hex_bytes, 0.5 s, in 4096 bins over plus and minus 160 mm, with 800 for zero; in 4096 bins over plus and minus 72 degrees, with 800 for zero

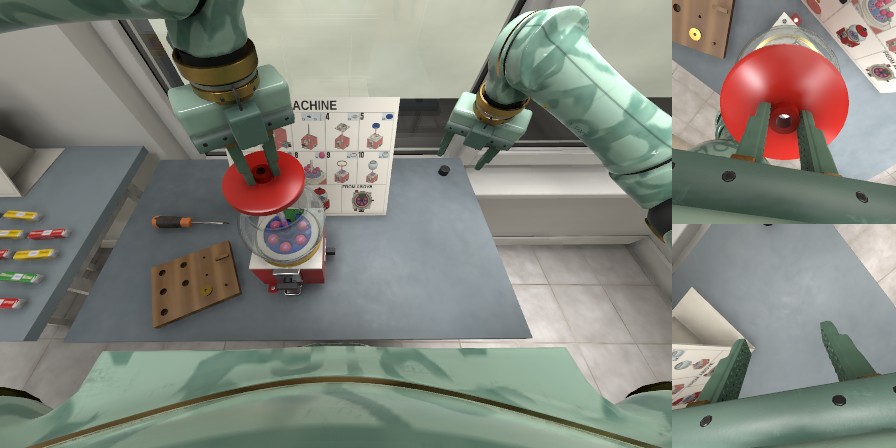R 264 336 361, 9 98 18, 87 1 -50, 69. L -109 243 232, -2 100 0, 87 2 50, 27. Base. Head 0 60. Camera 557, 0 86 50, 100 0 0

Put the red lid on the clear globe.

8008008008008008005E47DF81181D800800800D85800800800800800
